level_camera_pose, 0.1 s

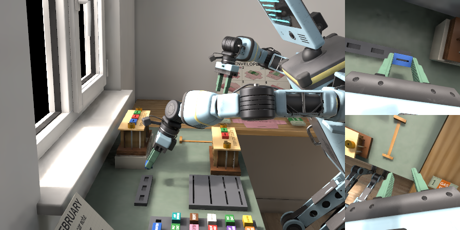R 235 412 1855, -18 98 -11, -53 0 85, 44. L -67 559 1342, -46 89 2, 4 0 100, 43. Base. Camera 634, 1 28 96, 100 -2 0
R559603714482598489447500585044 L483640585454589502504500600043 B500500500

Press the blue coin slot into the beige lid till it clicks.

L489629588454589502505500600033
